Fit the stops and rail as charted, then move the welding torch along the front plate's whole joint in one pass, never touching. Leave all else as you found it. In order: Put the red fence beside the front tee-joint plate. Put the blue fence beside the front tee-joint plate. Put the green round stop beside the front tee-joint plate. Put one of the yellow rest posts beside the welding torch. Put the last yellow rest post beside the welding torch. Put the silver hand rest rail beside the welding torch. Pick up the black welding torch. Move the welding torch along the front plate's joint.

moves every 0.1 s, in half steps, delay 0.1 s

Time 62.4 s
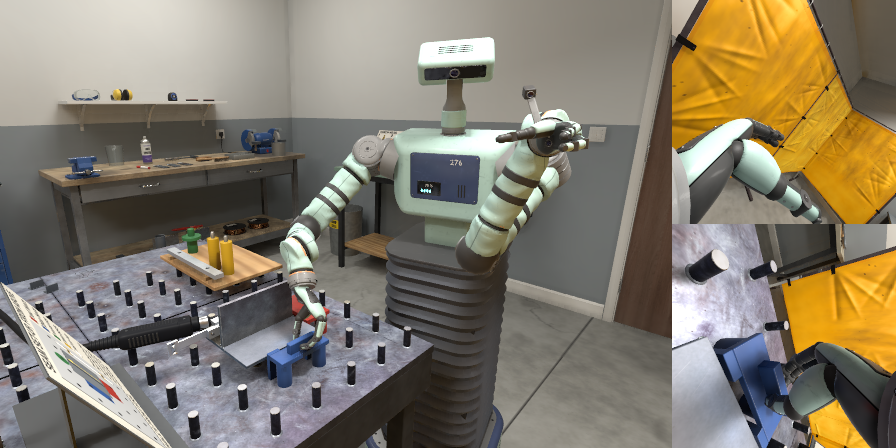C516 R481623441460586467576511436016t514523604i518553604m507551605e477590541 L570514398414508450450505586081t513510603i518411604m503411605e578580462

Ri500513501m499513500
Ri499513500m499510500
Ri500505500m499506500
Rm497503500
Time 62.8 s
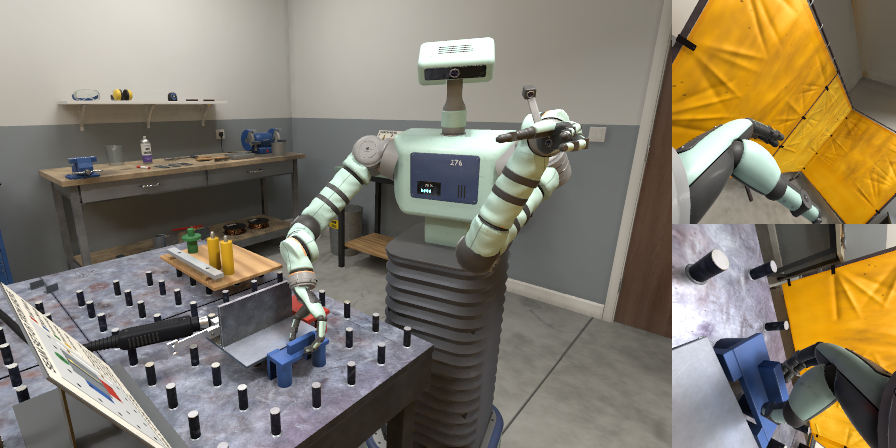C516 R481623441460586467576511436038t513514604i518566605m506564605e477590541 L570514398414508450450505586081t513510603i518411604m503411605e578580462

Rm499501500
Rm498500500
R502494502m499500500
hold
R500492500
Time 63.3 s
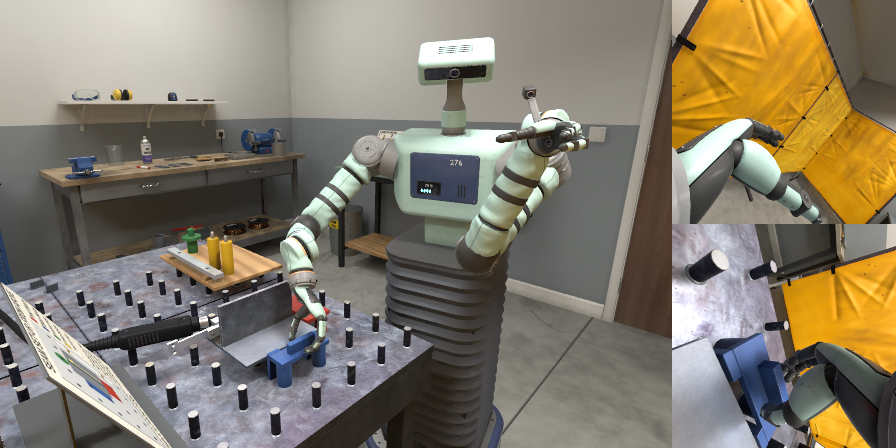C516 R481623441460586467576511436040t512513604i518566605m504566605e477590541 L570514398414508450450505586081t513510603i518411604m503411605e578580462

R500472500
R502446502e491486493
R499422506
R492408515500504500500
